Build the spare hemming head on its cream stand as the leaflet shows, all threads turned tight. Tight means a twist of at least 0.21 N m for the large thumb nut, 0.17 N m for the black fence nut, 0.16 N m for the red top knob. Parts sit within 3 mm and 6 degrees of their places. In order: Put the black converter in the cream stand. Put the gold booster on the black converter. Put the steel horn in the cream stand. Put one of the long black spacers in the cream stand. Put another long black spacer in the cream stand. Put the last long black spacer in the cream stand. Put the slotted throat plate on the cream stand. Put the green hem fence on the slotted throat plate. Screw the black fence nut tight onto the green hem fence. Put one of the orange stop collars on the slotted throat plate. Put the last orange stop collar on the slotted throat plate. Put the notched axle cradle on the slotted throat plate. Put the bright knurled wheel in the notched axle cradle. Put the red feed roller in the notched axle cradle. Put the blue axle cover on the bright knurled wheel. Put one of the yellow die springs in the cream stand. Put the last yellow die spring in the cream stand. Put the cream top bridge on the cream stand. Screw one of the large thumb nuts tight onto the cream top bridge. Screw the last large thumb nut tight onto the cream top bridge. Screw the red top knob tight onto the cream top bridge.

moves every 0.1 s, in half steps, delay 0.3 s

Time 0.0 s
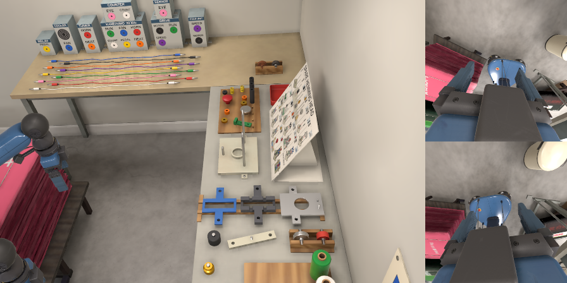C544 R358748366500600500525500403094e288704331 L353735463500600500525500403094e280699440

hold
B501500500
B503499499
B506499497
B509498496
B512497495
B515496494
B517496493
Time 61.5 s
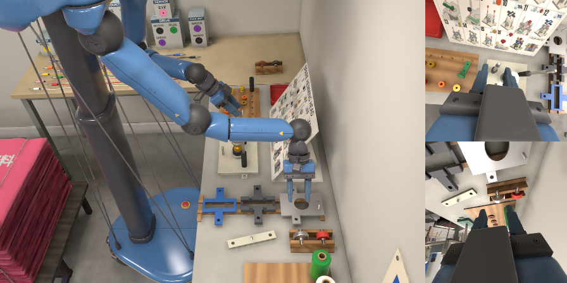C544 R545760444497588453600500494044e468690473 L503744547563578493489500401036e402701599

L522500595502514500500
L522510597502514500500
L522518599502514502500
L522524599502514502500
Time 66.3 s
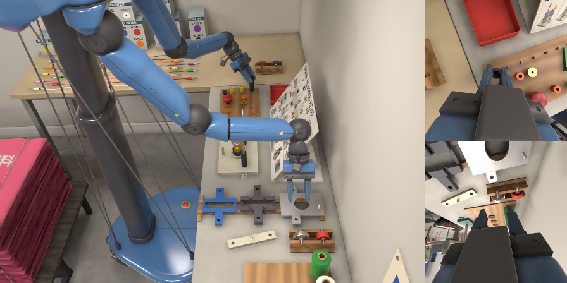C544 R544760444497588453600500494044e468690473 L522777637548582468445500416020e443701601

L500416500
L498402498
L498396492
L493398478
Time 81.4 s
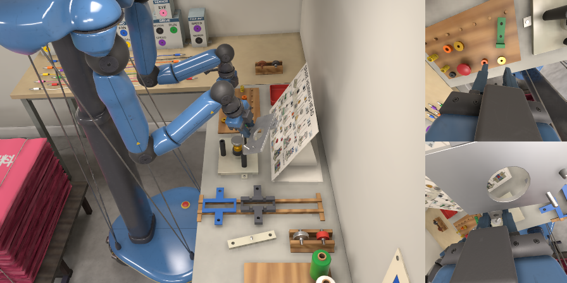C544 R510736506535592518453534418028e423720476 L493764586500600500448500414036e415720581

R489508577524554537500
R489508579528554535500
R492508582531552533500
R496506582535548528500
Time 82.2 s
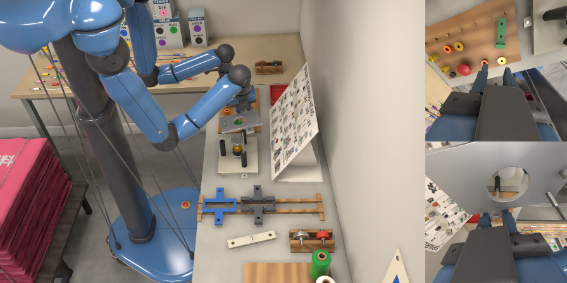C544 R506741541503592538400506492028e439717485 L493764586500600500448500414036e414720581

R500498500
hold
R500498500498500502500
hold
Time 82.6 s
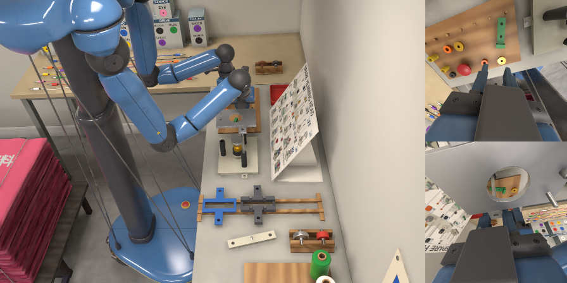C544 R506743547503588548400500506028e437718485 L493764586500600500448500414036e414720581

R500500498
R498508498496500500500
R498516500
R498522500
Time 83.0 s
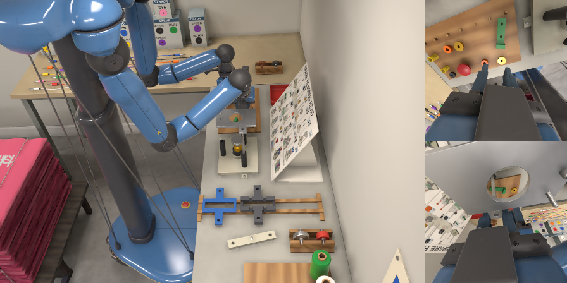C544 R506743548503588547400500506028e438718485 L493764586500600500448500414036e415720581

R498524500
R500524498
R500526498
R498530498
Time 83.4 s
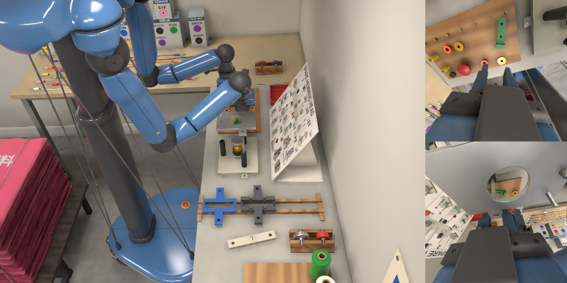C544 R506747548503589546400500506028e437718485 L493764586500600500448500414036e415720581

R498536500
R500548500
R500560500
R500564498
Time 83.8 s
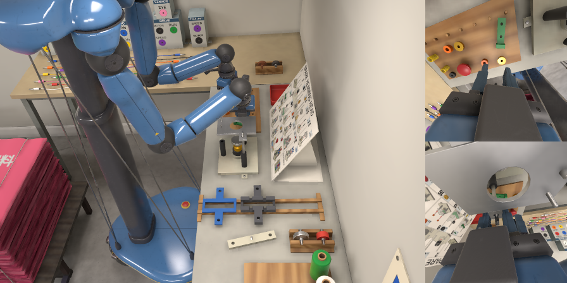C544 R506755547503589546400500506028e435718484 L493764586500600500448500414036e415720581

R498558498
R498542498
R498526498
R500510498
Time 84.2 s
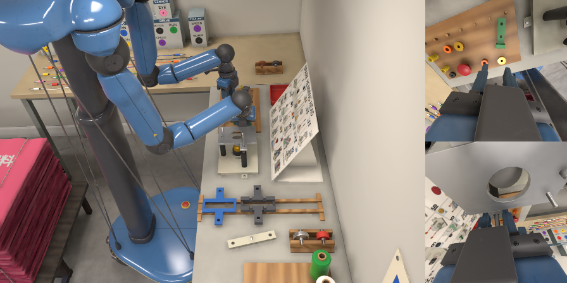C544 R506767548503588546400500506028e434719483 L493764586500600500448500414036e415720581

hold
hold
R500502500500500500540
R500502500500500500540
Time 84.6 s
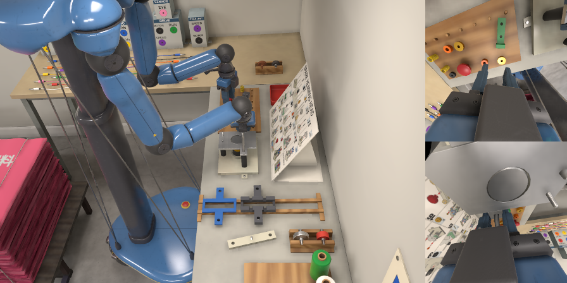C544 R506772547503588547400500506028e434719483 L493764586500600500448500414036e415720581

R500502500500500500540
R500502500500500500540
R500502500498500500540
R500500500500500500535
hold
R498498500500500500500
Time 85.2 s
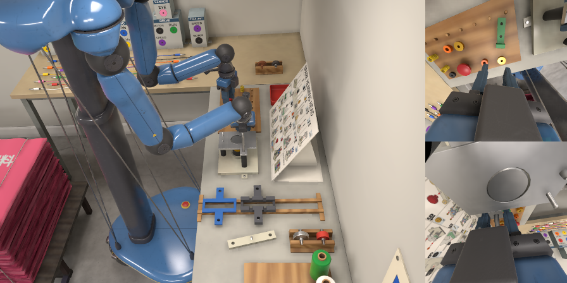C544 R506772547503588547400500506039e434719483 L493764586500600500448500414036e414720581

hold
hold
R500494496 L504504498
R499474488 L516522489500494500500
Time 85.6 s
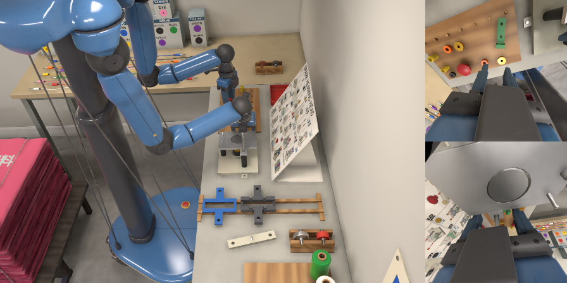C544 R506772547503589546400500506068e434719483 L493764586500600500448500414036e415720581

R499452480500498496500 L531542479500488500500
R501438482501494486500 L543558470502484500500
R495436480501486476500 L547562468500482500500
R476448463495476474500 L539550472500484500500
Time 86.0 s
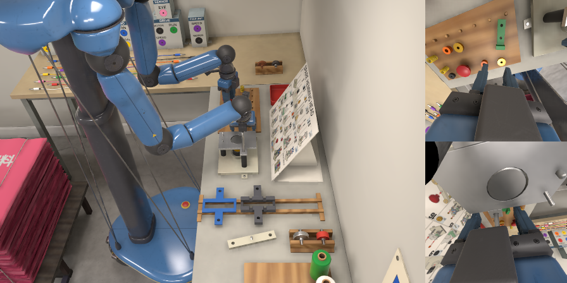C544 R506770546503589546400500506074e433719482 L494766585500600500450500414036e416720582

R457466442487466475500 L525534481500490498500
R443494422477462479500 L512516491500496498500
R434516411471460483500
R436528407469458487500
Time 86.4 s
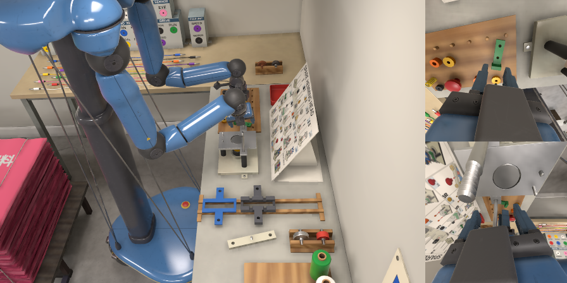C544 R504757540511588546401515495074e427720479 L504779579499600500461500408036e424721582

R446536402467458487500
R465540397465454486500
R489540394465450486500 L500500500
R519536395467450485500
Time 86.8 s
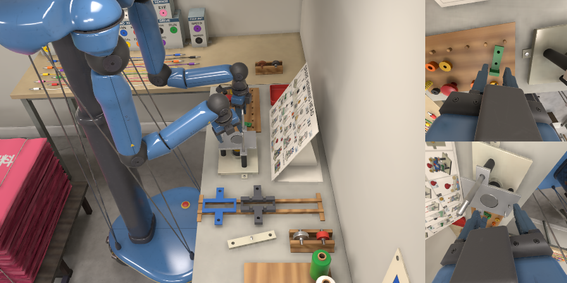C544 R491758522512594532410524463074e412720472 L505781578500600500463500407036e425721582

R544534400469452487500
R564532409473454487500
R576528417475456487500
R581526418477456487500
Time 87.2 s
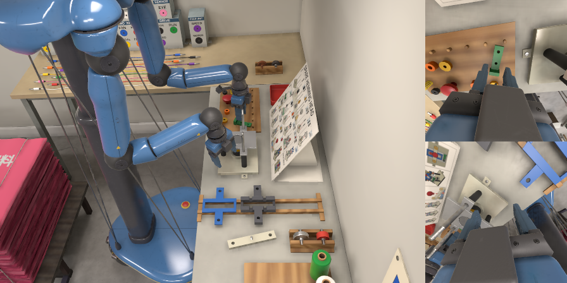C544 R488766500515598513433520428074e403719470 L505781578500600500462500407036e425721582

R581526420479458487500
R583524420481460485500
R577522427483462483500
R562518443487470487500
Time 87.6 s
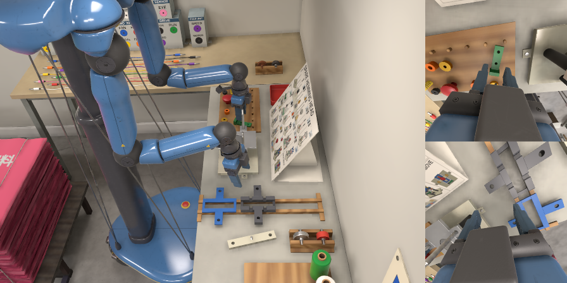C544 R503772481521598502463510408074e411720474 L505781578500600500462500407036e425721582

R542512462492480490500
R521504481
R506502494498498498500
hold
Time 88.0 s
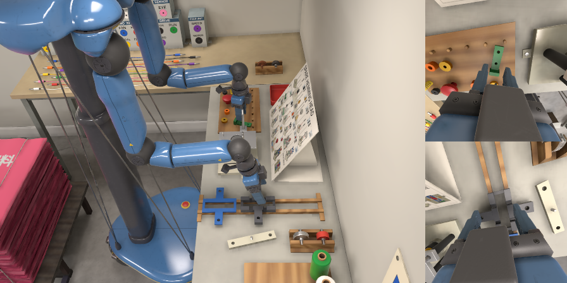C544 R519777466531595499490502401074e421720474 L505781578500600500462500407036e425721582

hold
hold
hold
R500500502
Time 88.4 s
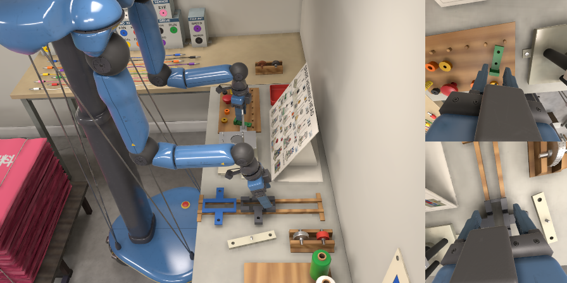C544 R522778463534594498494500400074e422720474 L505781578500600500462500407036e425721582

hold
hold
L500514500
L500530500
L500538500
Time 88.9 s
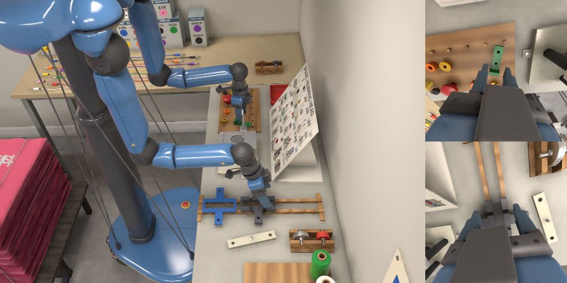C544 R522778464534594498494500400074e422720474 L505781578500600500462500407036e425721582

L500538500
L500532500
L500524500
L500512500
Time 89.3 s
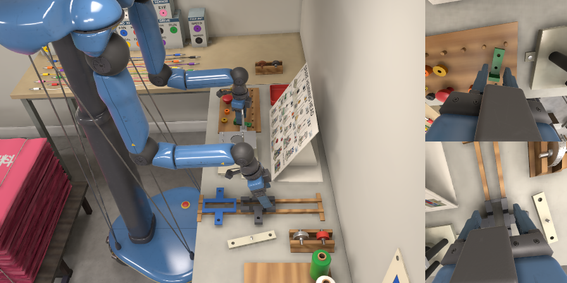C544 R522778464534594498494500400074e422720474 L505787578500600500462500407036e426721582

hold
hold
hold
L498500500
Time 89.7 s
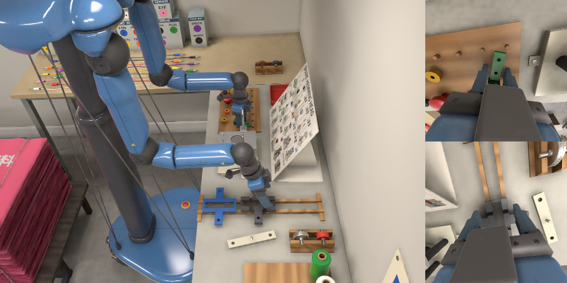C544 R522778464534594498494500400074e422720474 L505792578500600500462500407036e426721582

hold
L498500500
hold
hold
hold
L500498500500500500474
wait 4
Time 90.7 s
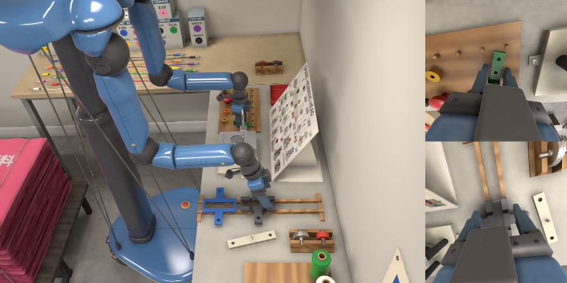C544 R522778464534594498494500400074e422720474 L505792578500600500462500407036e426721582

hold
L498490500500498500500
L498474500500496500500
L500454498500488500500
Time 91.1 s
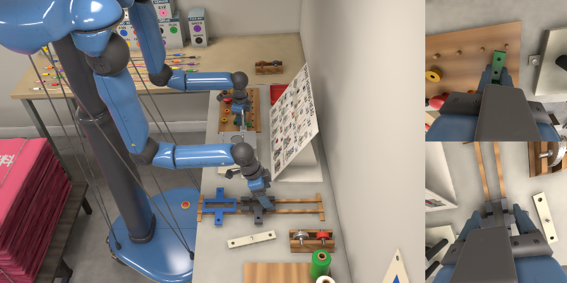C544 R522778464534594498494500400074e422720474 L505792578500600500462500407022e426721582

L498436492500478500500
L491424478500462500500
L484418461500444500500
L478424445500432502500
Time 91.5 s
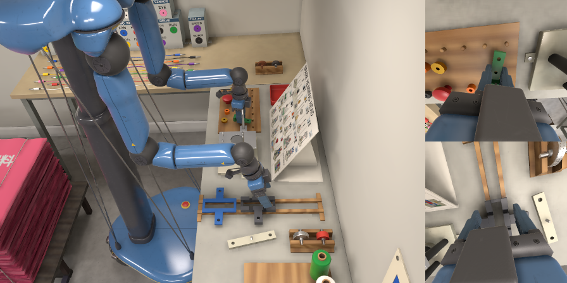C544 R522778464534594498494500400074e422720474 L505784578500600500469500405022e425721582

L473436435500428502500
L471448429500426500500
L469458429498426500500
L469468427498428500500
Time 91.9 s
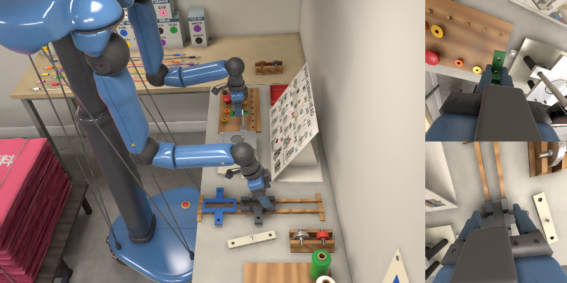C544 R522778464534594498494500400074e422720474 L501768568500600501512501401022e423721582

L469478427498428500500
L471486425500426500500
L471496425500426502500
L471502425498428500500
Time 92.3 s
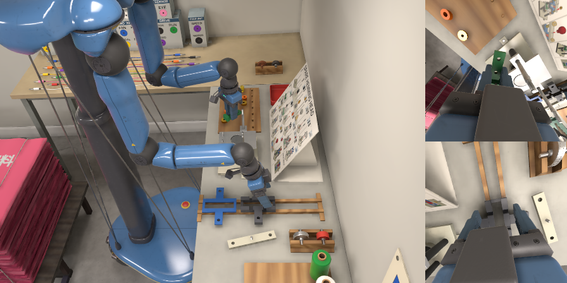C544 R522778464534594498494500400074e422720474 L494759552501600500562500422022e423720583

L471506427498430500500
L475508439498440500500
L482510457500456500500
L489508474500474500500
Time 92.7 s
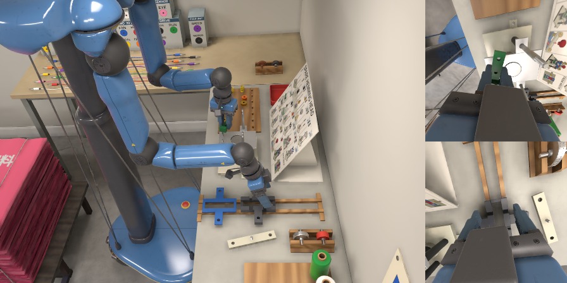C544 R522778464534594498494500400074e422720474 L488759536500600500594500466022e425721582

hold
L500500498498498500500
hold
hold
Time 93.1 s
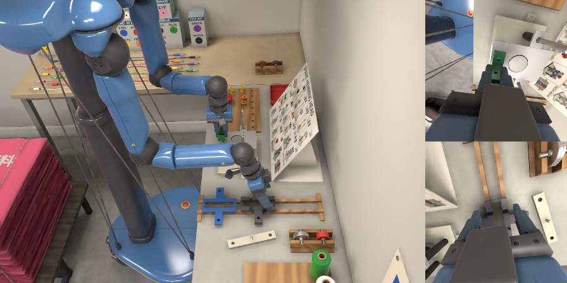C544 R522778464534594498494500400074e422720474 L484760528500600501600500494022e427720580

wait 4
L502506500
L502514500
L500518500502500500500
L498518500
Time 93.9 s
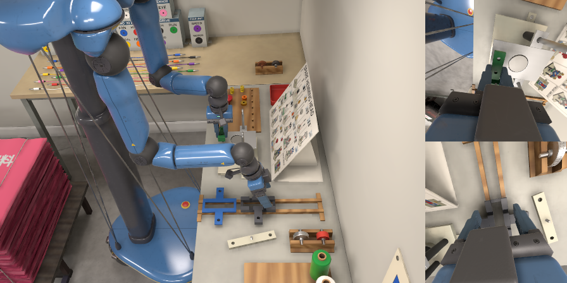C544 R522778464534594498494500400074e422720474 L484760528500600500600500494022e427720580

L500518500500500500500
L500518500
L500518502
L500516500
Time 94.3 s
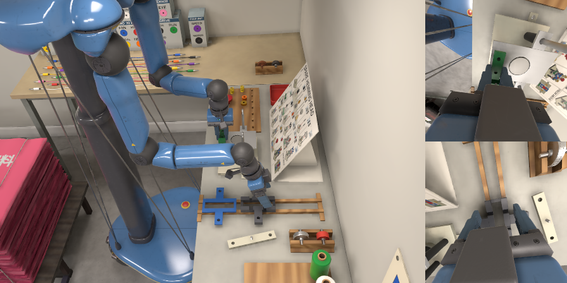C544 R522778464534594498494500400074e422720474 L484764528500600501600500494022e426720581

hold
L498502500
hold
hold
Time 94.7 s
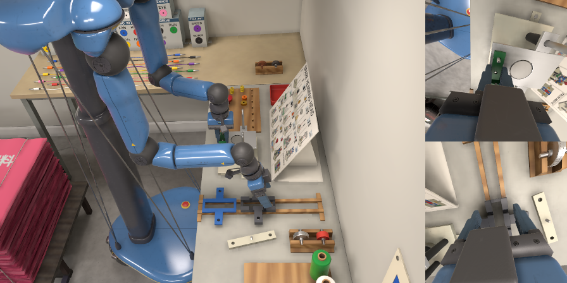C544 R522778464534594498494500400074e422720474 L485768528500600500600500494022e426721581

L500502500500500500516
hold
hold
hold
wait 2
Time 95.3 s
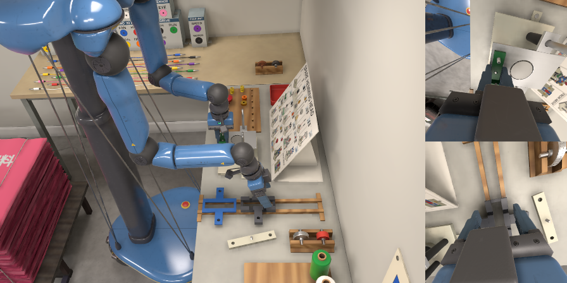C544 R522778464534594498494500400074e422720474 L484769528500600500600500494027e426721581

L500486500
L500462500500498500500
L501454516500490500500
L502464544500480500500
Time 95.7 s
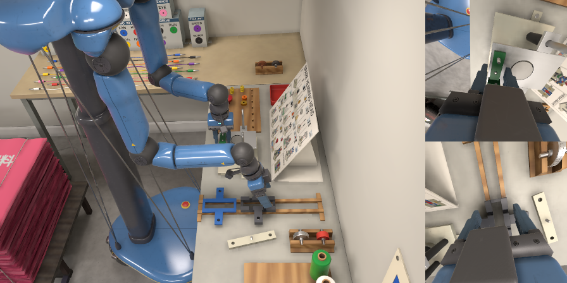C544 R522778464534594498494500400074e422720474 L485769528500600500600500494038e426721581

L501484574500470500500
L502502596500464500500
L503512606502462500500
L503518608502462500500
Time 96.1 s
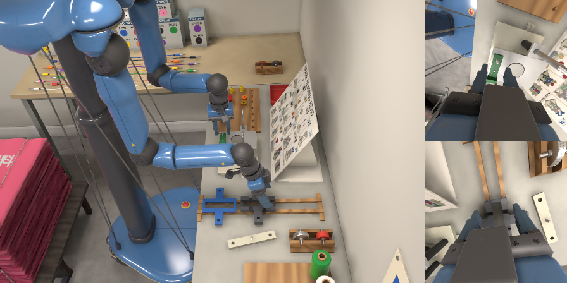C544 R522778463534594498494500400074e422720474 L485760534500600500600500505038e425721582

L503522606502462500500
L503524606502462500500
L503524608502462500500
L505522608500462500500
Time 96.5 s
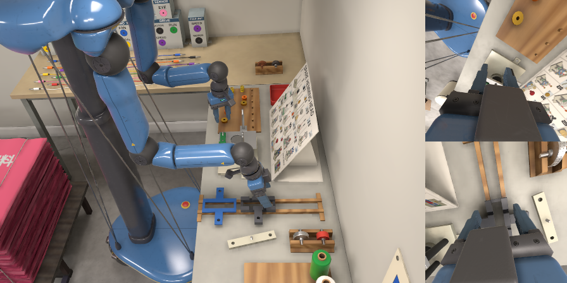C544 R522778464534594498494500400074e422720474 L485763558500600500594500533038e414720587

L505522608502462500500
L505524608502462498500
L505524608502462500500
L505522608502462500500
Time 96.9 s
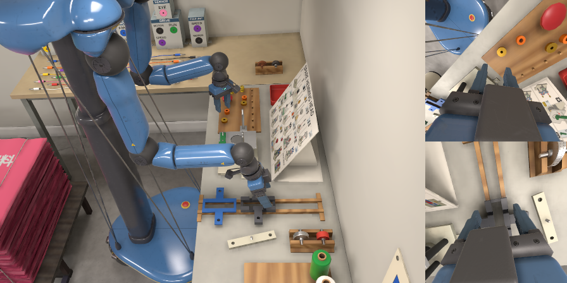C544 R522778464534594498494500400074e422720474 L486768581499600499581501559038e407719583

L505522608502462500500
L507522610502462500500
L505522610502462500500
L505522608502462500500
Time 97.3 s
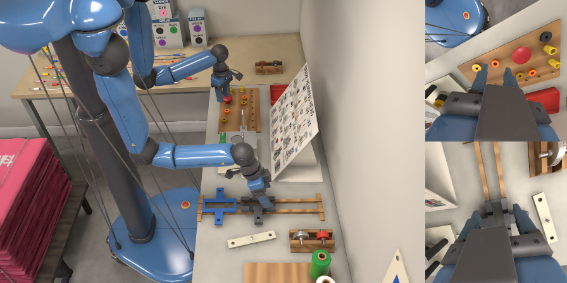C544 R522778464534594498494500400074e422720474 L487773604500600499560501580038e411719578

L504520596502466500500
L503514574502474500500
L502508546502484500500
L503504518
